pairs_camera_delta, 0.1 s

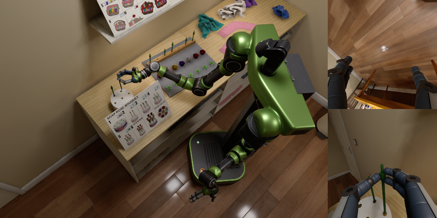R -293 -210 1574, -99 2 11, 3 -89 46, 6, tips 0 -12 144, 12 12 147, -12 10 146. L 238 560 1473, -31 74 60, 94 14 31, 126, tips 0 75 145, 12 -74 147, -12 -74 147. Base. Camera 2367, 1 -47 -88

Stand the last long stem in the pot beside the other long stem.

R: position x=-8 y=+6 z=-4 rotation rx=-0.1 ry=-0.4 rz=-0.9 grip=-6 thumb thumb_x=+0 thumb_y=+19 thumb_z=-9 index index_x=+0 index_y=-21 index_z=-10 middle middle_x=+0 middle_y=-17 middle_z=-8 | L: position x=+0 y=+0 z=+0 rotation rx=+0.0 ry=-0.1 rz=+0.0 | base forward=+0 left=+0 turn_left=+0.0
